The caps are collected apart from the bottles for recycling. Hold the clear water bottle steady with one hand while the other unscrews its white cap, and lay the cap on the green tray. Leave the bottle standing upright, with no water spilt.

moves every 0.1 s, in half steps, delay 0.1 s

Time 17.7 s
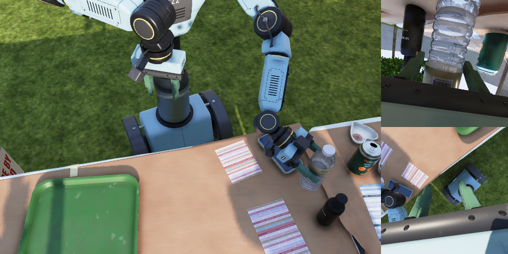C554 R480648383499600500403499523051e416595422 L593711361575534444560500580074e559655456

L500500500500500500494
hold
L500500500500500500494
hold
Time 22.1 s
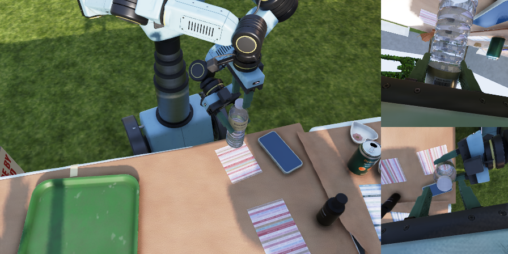C554 R531672398500600500461500592051e462612426 L534699393553534422583500556053e558633457

R500520500
R500514500
R500508500
hold
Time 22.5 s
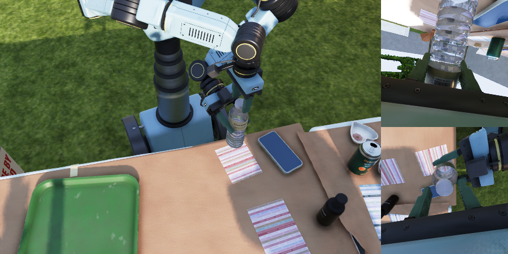C554 R531676398500600500461500592051e461614425 L534700393553534422583500556053e558633457

hold
R500500500500500500473
hold
hold
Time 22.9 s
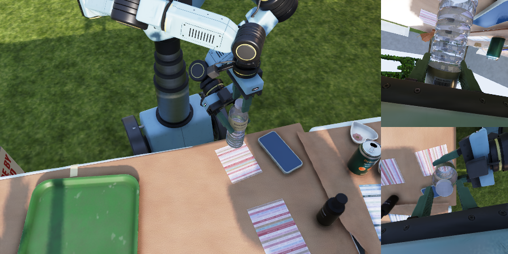C554 R531676398500600500461500592037e461615425 L534700393553534422583500556053e558633457

hold
R500498500500498500500
R500498500500486502500
R500500500500468502490
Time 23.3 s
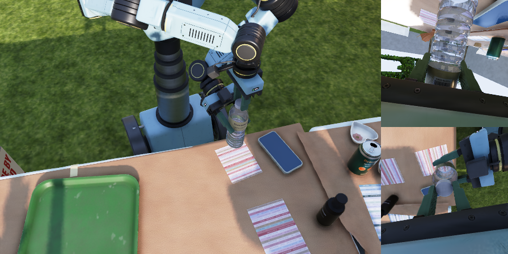C554 R531676398500600500460500591031e462615425 L534699393553534422582500557053e558633457

R500500502500446500500
R498500500500430500500
R498500500500414500500
R500498500498402500500
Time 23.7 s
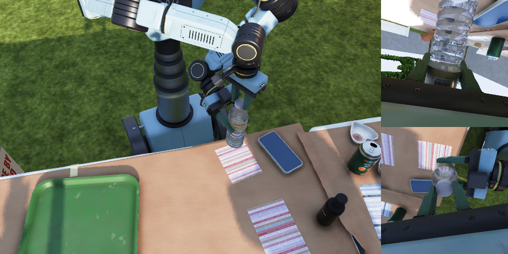C554 R531676398500600500424500565031e461616424 L534700393553534422583500556053e558633457

R500498500498398501500
R500500500498398501500
R500500500500398500500
R500500500500398500500
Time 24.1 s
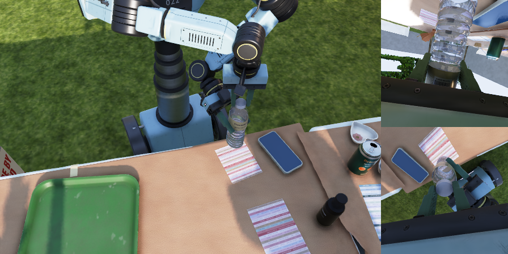C554 R531676398500600500400500493031e460619422 L534700393553534422583501556052e558633457

R500498500498398500500
R500498500498396500500 L500498502500500498500
R500500500498396500500
R500500498498398500500
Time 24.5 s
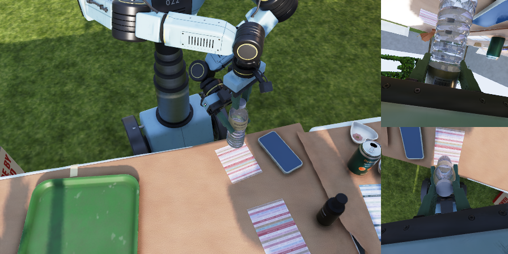C554 R531676398500600500434500425031e460621420 L534699393553534422582500557052e558633457

R500500498498398500500e502502499
R500500498498398500500
R500498500498396500500 L498498500
R502498500500396500500
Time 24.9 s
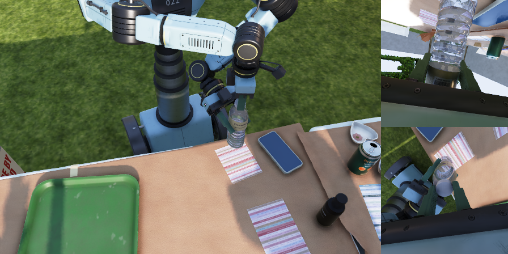C554 R531676398500600500506500400031e459622420 L534699393553534423583500557052e558633457

R502500500500398500500
R502500500500398500500
R502500500500396500500
R502500500500396498500
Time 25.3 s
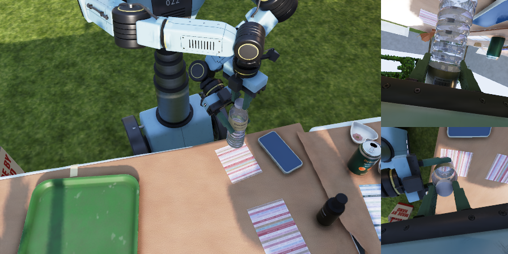C554 R531676398499600500575501434031e460625419 L534700393553534423582500557052e558633457

R501498502500398498500
R500498502500398500500
R501500502500396500500
R502500500500400500500
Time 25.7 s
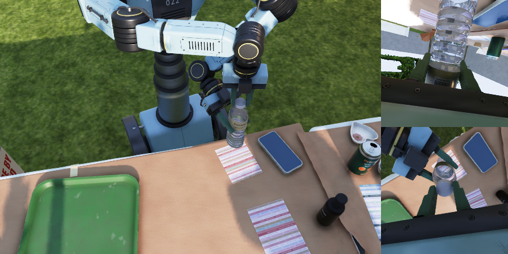C554 R531675398500600500600501506031e459626418 L534699393553534423582500557052e558633457

R500500500502410500500
R500498502502424500500
R500492502500442500500 L500498500500500500500
R501486502500458500500
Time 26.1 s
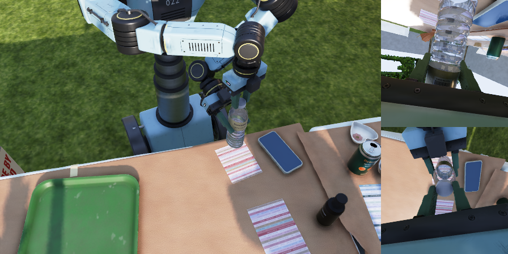C554 R531675398500600500577500564031e460628418 L534699393553534422583500556052e558633457

R500484500500478500500
R500486500
hold
R500496500
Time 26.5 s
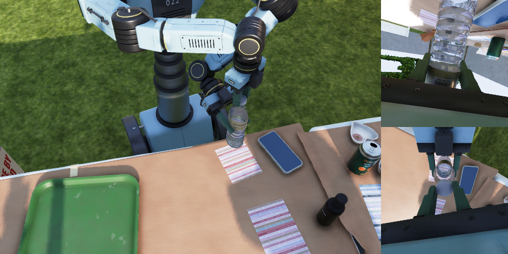C554 R531672398500600500567500574031e460627418 L534699393553534423583500556052e558633457

hold
hold
R485500492500502500500 L507500498
R467500484500506500500 L516500492500498500500
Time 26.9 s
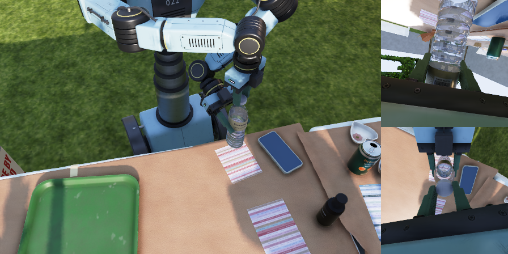C554 R531672398500600500567500574031e460627418 L534699393553534422583500556052e558633457

R447500473500512500500e445490472 L526498486500496500500
R432502465502516500500e435490470 L533498481500494500500
R421508460502518500500 L542500479500494500500
R414514456500518500500 L547500476500492500500
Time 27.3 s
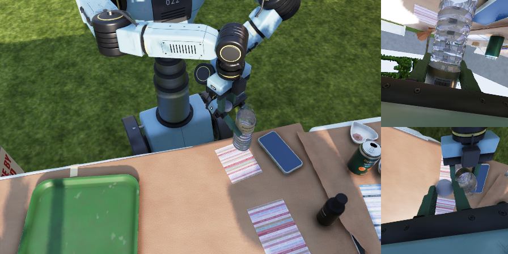C554 R519672391500600500574500567031e449625413 L540700389556535424581500559052e560633457

R412518454500518500500 L550498473498492500500
R412524454500520500500 L550498473500492500500
R414528456500520500500 L547500474500492500500
R414530456500518500500 L547500474500492500500
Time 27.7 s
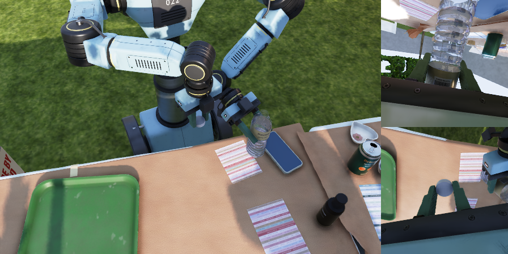C554 R500677381500600500583500555031e431627407 L551699383560534428577500564052e563634459

R416534457501518502500 L549498475500494500500
R418536457501520502500 L549498475500494500500
R418538457500520500500 L547498474500492500500
R418542457500518500500e440516502 L547498474500492500500
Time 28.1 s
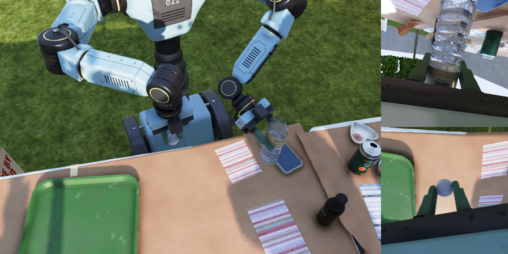C554 R481684371500600500590500543031e416631405 L562700378564535431573500568052e566635460

R420546458500518500500 L547498474498492500500
R422546458500520502500 L549500475500492500500
R421550460500520502500 L547498474500492500500
R423554461498520500500 L548496473500494500500
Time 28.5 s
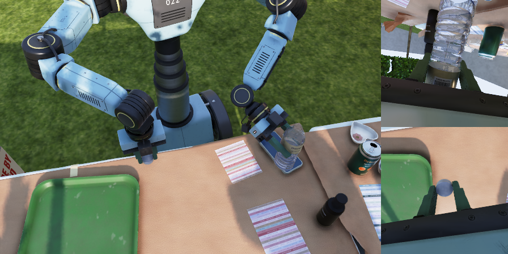C554 R463694362499600501596500529031e404636405 L573700372568535436569500573052e566638460

R425556461498518500500 L547498474500494500500
R427558464500518500500 L549500475500492500500
R430562465500520500500 L547500474500492500500
R434566466500520500500 L545502474498492500500
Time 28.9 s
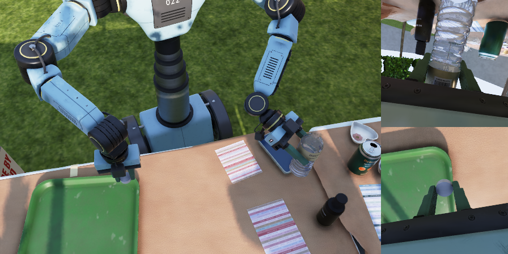C554 R447707354500600500599500515031e395642406 L584700366572535440564500577052e566641459

R438572468500520502500 L541512477498492500500
R443574472498518501500 L535526482500494500500
R456570477498514500500 L521534489500496498500
R467562484500510500500 L507534498
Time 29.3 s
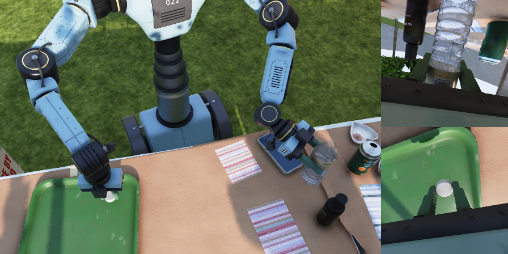C554 R434723347500600500600500500031e393650407 L593704361575534444560500580052e563648457

R482550491500506500500 L500530500500500500500
R493536496 L498524500
R499524498 L498516501
R498518500 L500510502
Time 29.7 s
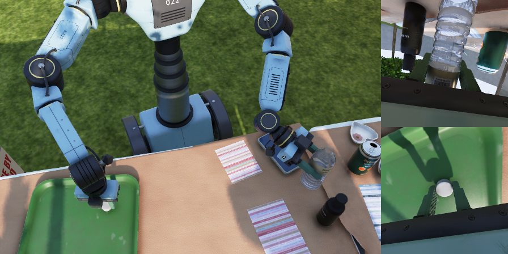C554 R431733345500600500600500496031e395656407 L593710361575534444560500580052e560654457

hold
hold
R500506502500500500521 L500504500500500500536
hold
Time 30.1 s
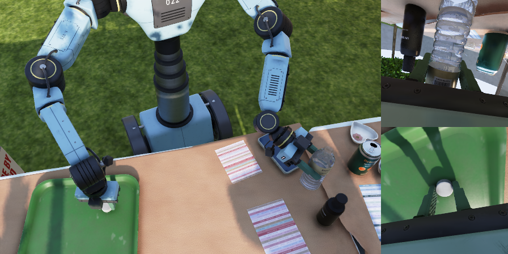C554 R431734345500600500600500496031e395657407 L593711361575534444560500580052e560655457

R500506500
hold
hold
hold
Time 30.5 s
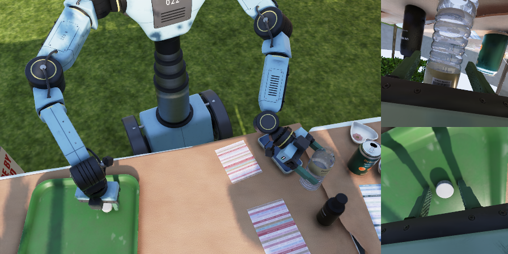C554 R431735345500600500600500496052e395657407 L593711361575534444560500580088e560656457

R500490500 L495498505
R500476500 L483492512
R499458504e488472499 L470484523
R500444508 L455478532
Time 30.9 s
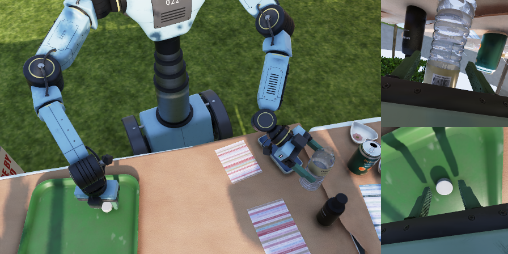C554 R431732345500600500600500496052e395656407 L591710363575534444560500580088e561654457

R499434512 L447476539
R498432516 L447476541
R498440518 L452478536
R500456516 L464484528
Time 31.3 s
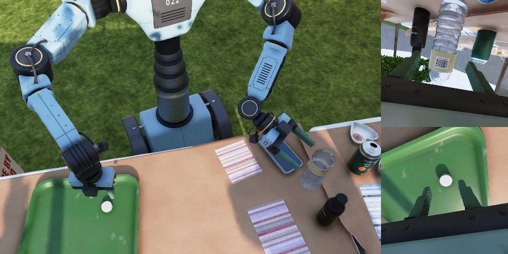C554 R430717348500600499600500496052e389648408 L579705371575534443560500580088e564645458

R500474510 L477490517
R499490504
hold
hold
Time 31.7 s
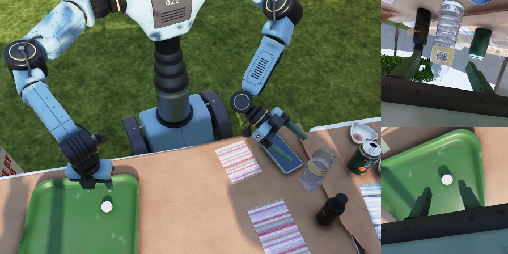C554 R430712350500600500600500496052e386645410 L575703374575534444560500580088e564641459

R502500500
hold
R502500500
hold
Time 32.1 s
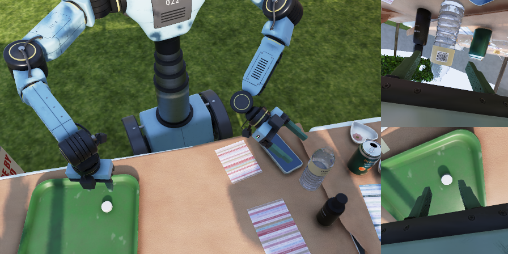C554 R430712350500600500600500496052e386645410 L575703374575534444560500580088e564642458

hold
hold
hold
hold
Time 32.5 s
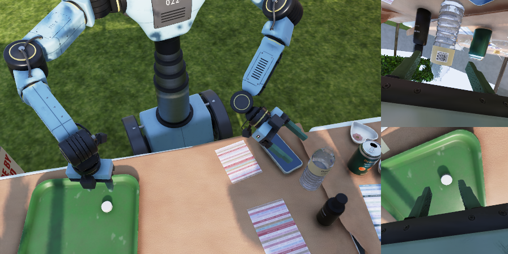C554 R430712350500600500600500497052e386645410 L575703374575534444560500580088e564642458

hold
hold
hold
hold
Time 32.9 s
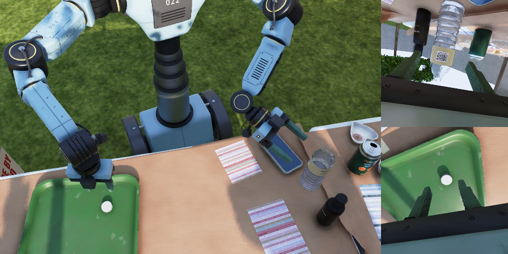C554 R430712350500600500600500497052e386645410 L575703374575534444560500580088e564642458

hold
hold
hold
hold
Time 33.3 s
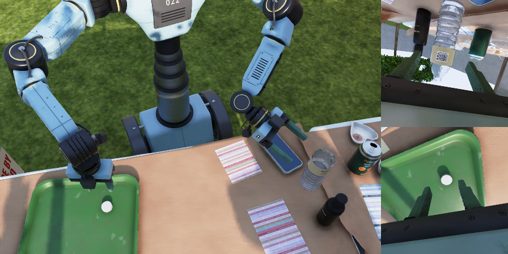C554 R430712350500600500600500497052e386645410 L575703374575534444560500580088e564642458

hold
hold
hold
hold
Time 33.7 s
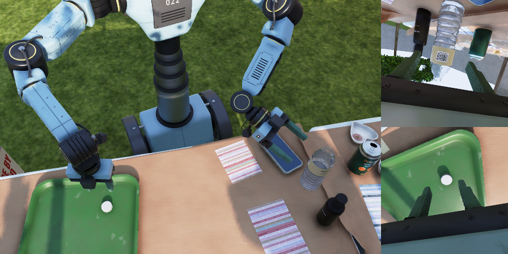C554 R430712350500600500600500497052e386645410 L575703374575534444560500580088e564642458

done
